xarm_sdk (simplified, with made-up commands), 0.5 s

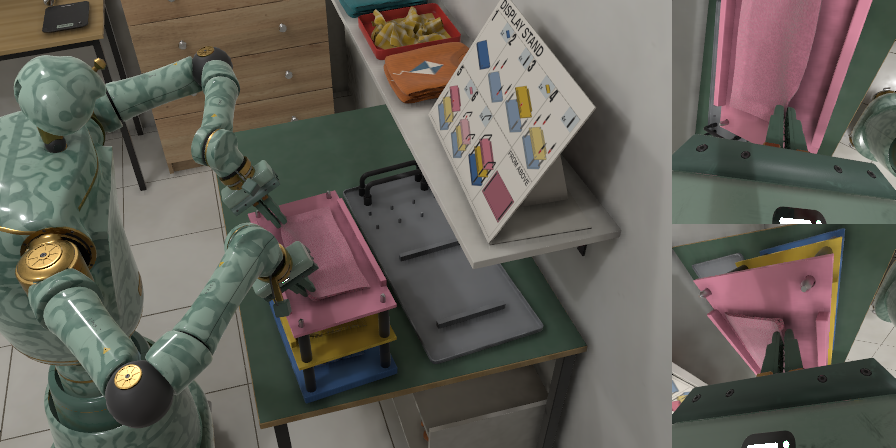R 504 -240 249, 40 29 -87, -89 -11 -44, 4. L 480 -37 250, 47 -17 -86, -88 -12 -46, 4. Base. Camera 448 -1158 1237, 10 73 -67, 98 -19 -7
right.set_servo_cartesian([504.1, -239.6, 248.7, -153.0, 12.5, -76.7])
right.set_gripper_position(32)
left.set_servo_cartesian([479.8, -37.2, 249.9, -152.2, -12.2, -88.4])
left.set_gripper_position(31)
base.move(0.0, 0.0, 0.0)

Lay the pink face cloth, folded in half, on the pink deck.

right.set_servo_cartesian([501.4, -239.8, 248.0, -152.2, 12.3, -76.0])
right.set_gripper_position(0)
left.set_servo_cartesian([477.5, -37.3, 248.5, -151.5, -12.3, -88.4])
left.set_gripper_position(0)
base.move(0.0, -0.1, 0.0)
